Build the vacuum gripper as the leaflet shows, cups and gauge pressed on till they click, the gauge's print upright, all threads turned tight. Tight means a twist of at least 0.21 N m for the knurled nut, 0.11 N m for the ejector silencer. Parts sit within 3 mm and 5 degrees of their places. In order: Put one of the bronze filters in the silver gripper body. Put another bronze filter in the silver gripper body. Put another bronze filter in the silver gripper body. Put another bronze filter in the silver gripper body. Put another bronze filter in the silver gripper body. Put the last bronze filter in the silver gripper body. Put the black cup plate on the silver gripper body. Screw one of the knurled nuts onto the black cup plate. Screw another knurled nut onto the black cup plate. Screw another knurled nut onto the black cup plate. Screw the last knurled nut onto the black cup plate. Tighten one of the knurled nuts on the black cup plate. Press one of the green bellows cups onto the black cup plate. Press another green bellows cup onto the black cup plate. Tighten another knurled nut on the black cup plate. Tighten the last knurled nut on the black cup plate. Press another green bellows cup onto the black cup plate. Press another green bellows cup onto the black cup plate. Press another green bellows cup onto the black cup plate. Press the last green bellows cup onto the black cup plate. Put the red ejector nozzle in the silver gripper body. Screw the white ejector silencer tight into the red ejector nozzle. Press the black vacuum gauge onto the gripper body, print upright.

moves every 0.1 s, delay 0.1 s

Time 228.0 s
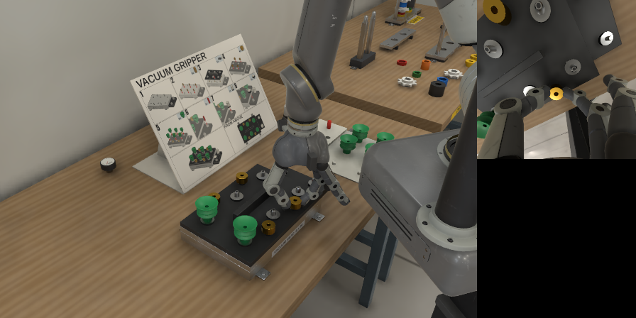C534 R529656443500600500596500529018t500477675i530595676m500519677r470604673e547493417

hold
R501499500500512500500
R501499499500520500500
R501499499499515500500
R501499499499507500500
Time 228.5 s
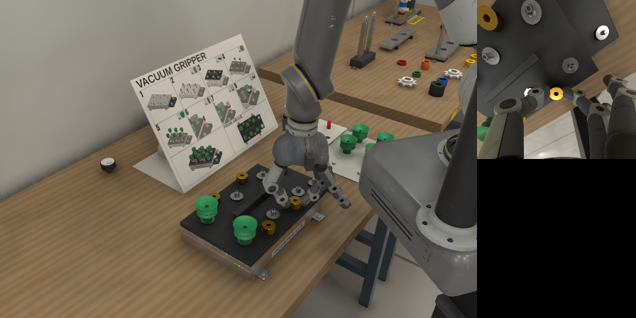C534 R529655443500600500599500515019t500477675i530595676m500520677r470604673e546493416

hold
hold
R501499500500502500500t500519492m500471487r500502499
R501499500500501500500t500499500m500499500r500501500
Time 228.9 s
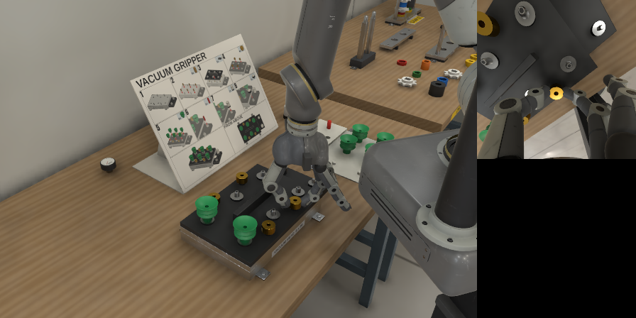C534 R529655443500600500599500511019t500477675i530595676m500520677r470604673e546493415

Rt500499500m500501500
Rt500498500m500502500
Rt500498500m500503500
R500498501t500493500i500509496m500509500r500506496
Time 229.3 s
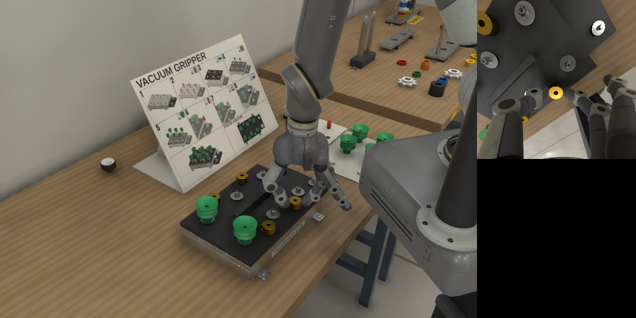C534 R529655442500600500599500511025t500474676i530595676m500522678r470604673e546493415

R500489501500500500500t500489500i500516492m500511500r500508495
R498481502500497500500t500491500i500521488m500508500r500514490
R491480506500489500500t500496500i500519488r500510492
R483485513500481500500i500514489r500513489
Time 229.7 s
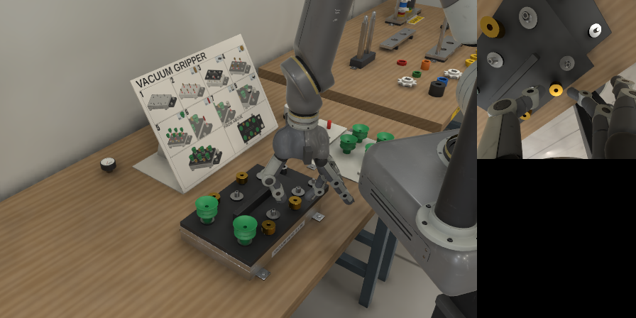C534 R529651443500600500599500512043t500465676i530609669m500532678r470610669e549490412

R477491518500475500500t500501500i500509493
R474494521500471500500r500508493
R473497521500469500500i500503498
R473499521500468500500
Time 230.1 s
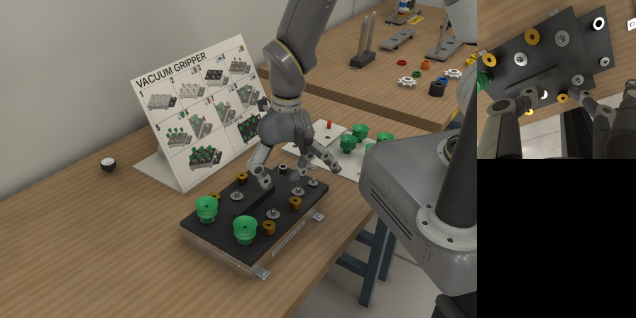C534 R519646450500600500588500547044t500465676i530624658m500532678r470623658e550490413

R473500522500469500500
R474500521500470501500
R477502518500473501500
R480503516500478501500
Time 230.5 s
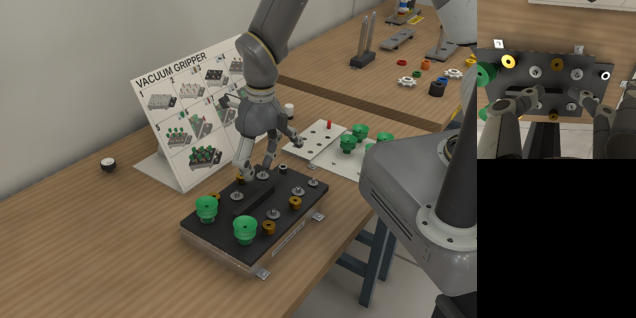C534 R507646460500600500556500583044t500465676i530624657m500532678r470624657e545494421

R485503512500483500500
R490503508500488500500
R495502504500494501500
hold
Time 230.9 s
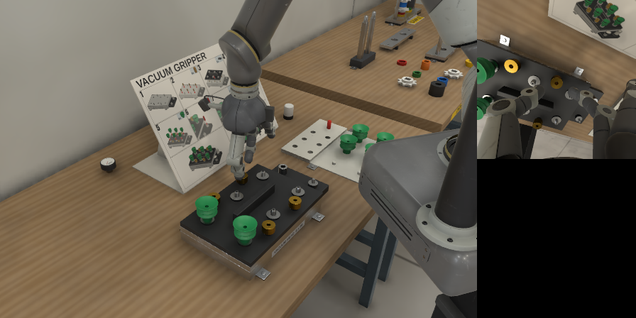C534 R500647465501600500530500595044t500465676i530624657m500532678r470624657e542498426

hold
hold
R499509500t500505500m500495500
R499518500
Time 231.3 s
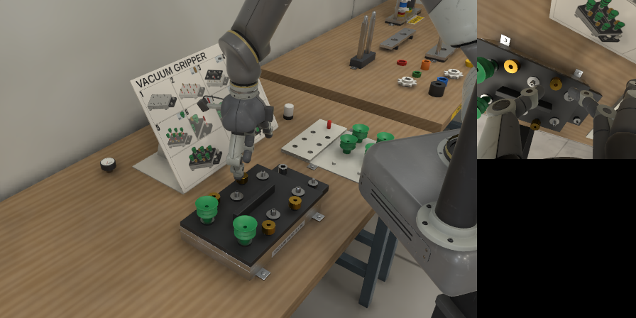C534 R500647466500600500529500596044t500465676i530624657m500532678r470624657e542498427

R499519500
R500515500t500505500m500495500
R501508499t500504500m500495500
Rt500504500
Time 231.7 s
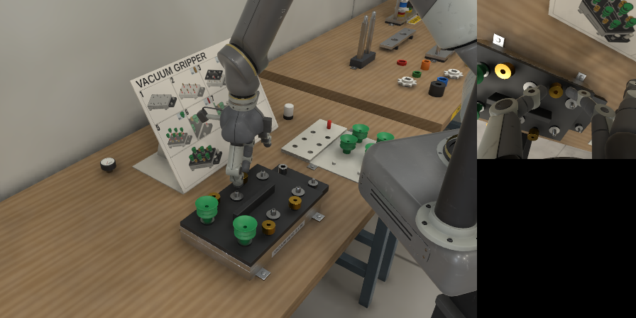C534 R500655466500600500529500596034t500470676i530624657m500527678r470624657e538502429

R500500500t500504500m500495500
Rt500504500m500495500
Rt500504500m500500501
Rt500513496i500498502m500480492r500497503
R500500500501501500500t500526488i500495504m500460478r500495504
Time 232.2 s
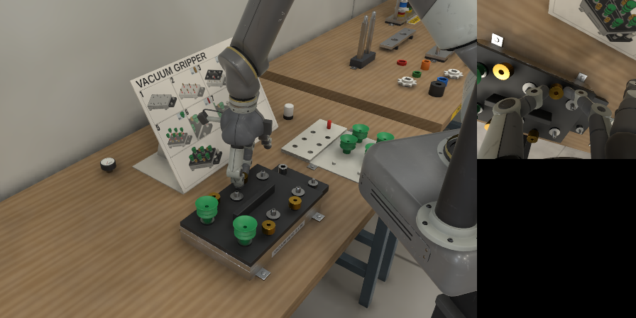C534 R500655466500600500529500596025t500474676i530624657m500523679r470624657e538502430

R501500501501508500500t500536480i500493506m500446464r500493506
R501499500500515500500i500492506m500448466r500492506
R500499500500518500500t500536481i500492506m500448466r500492506
R500499501500518500500i500492506r500492506
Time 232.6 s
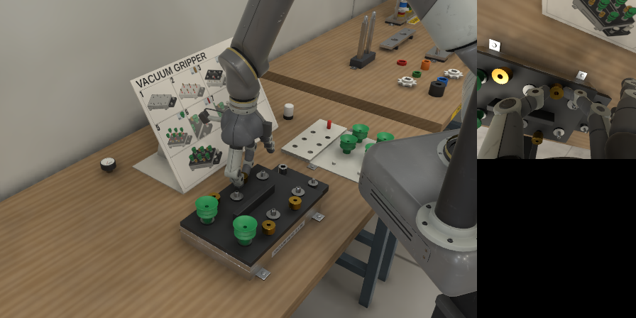C534 R500656465500600500540500592019t500477675i530618663m500520677r470618662e537503428

R500499501500518500500i500492505r500492505
R500499501500518500500i500492505r500492505
R500499500500518500500i500492505r500492505
R500499500500519501500i500492505r500492505
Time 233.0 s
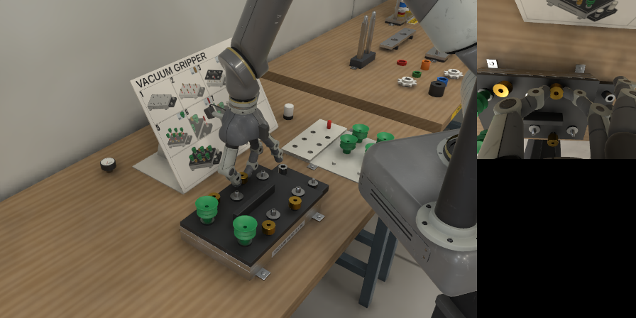C534 R500656465500600500564500577018t500477675i530608670m500519677r470608669e535503425

R501499500500519501500i500492504r500492504
R501499500500518500500i500495502r500492504
R500500500500498500500
Ri500496502r500496502
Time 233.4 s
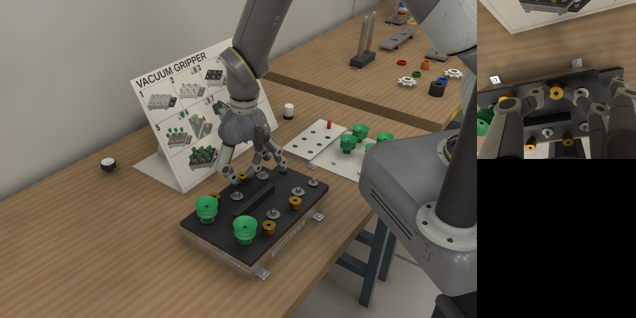C534 R500656465500600501582500558019t500477675i530599675m500519677r470599674e534504422

hold
hold
hold
R501499500499511500500
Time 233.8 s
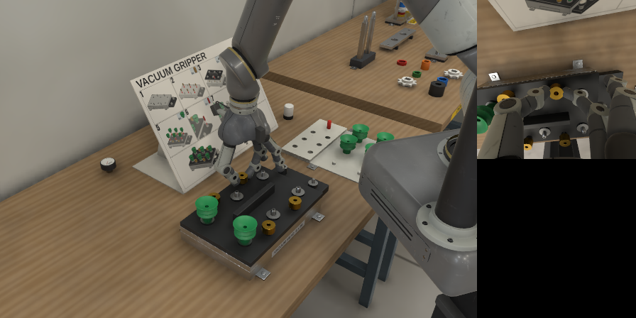C534 R500656465500600501576500565018t500477675i530595676m500519677r470595676e534504423

R501499500499520500500
R501499500499515500500
hold
hold
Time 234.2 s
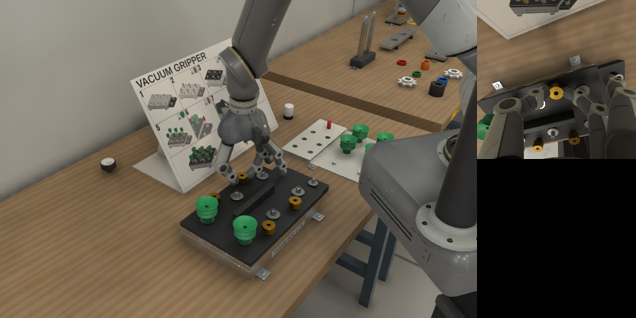C534 R500656465500600500586500550019t500477675i530595677m500520677r470595676e533504422

Rt500527487m500459477
R501499500500501500500t500510497m500485495
Rt500499500m500500501
Rt500498500m500502500
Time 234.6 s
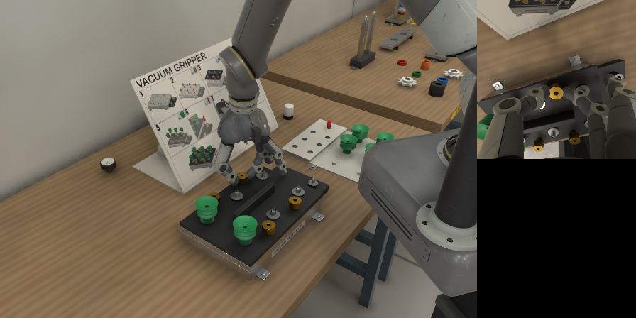C534 R500655465500600500586500551020t500477675i530595677m500520677r470595676e533504422

Rt500497500m500503500
R500498501t500497499m500503499
R500489500t500491500i500515492m500511500r500514492
R501481497500503500500t500489500i500522487m500509500r500517491
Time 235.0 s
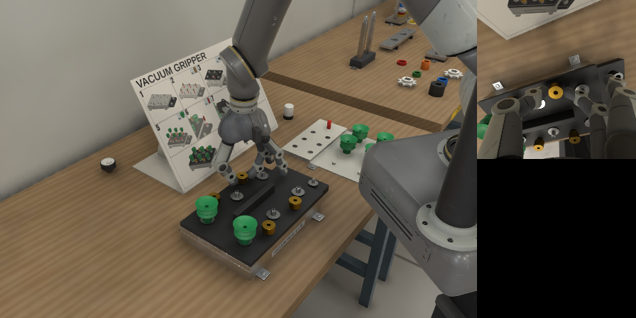C534 R500655466500600500587500550027t500473675i530595677m500523678r470595676e533504422

R504480487500510500500t500493501i500522486r500517490
R507483477500516500500t500498500i500515490r500515490
R510488467500522500500i500510492r500513490
R512493462500527500500t500501500i500506495r500510492
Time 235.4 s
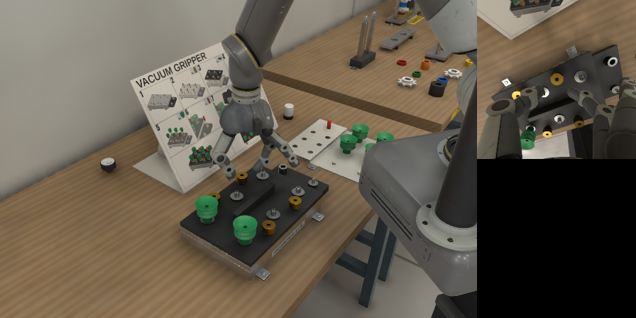C534 R502647460500600500593500537044t500464675i530618663m500532678r470614666e538498414

R513497459500529500500i500503497r500506495
R513499458500530500500i500504496
R514500459499530499500
R513501461499528499500i500504496
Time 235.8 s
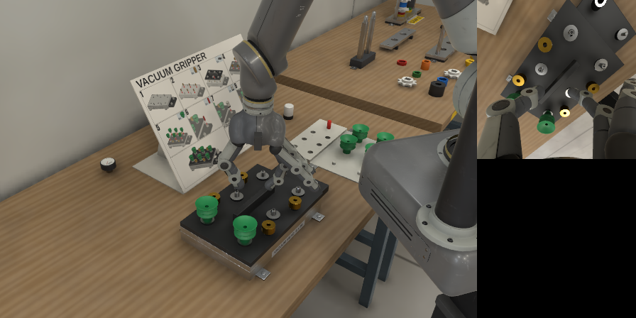C534 R507645442499600500600501494043t500465675i530622660m500532678r470624658e543493400

R511502465500525500500i500505496
R509503471500521500500
R507504478499516500500i500503497
R505505485499511499500
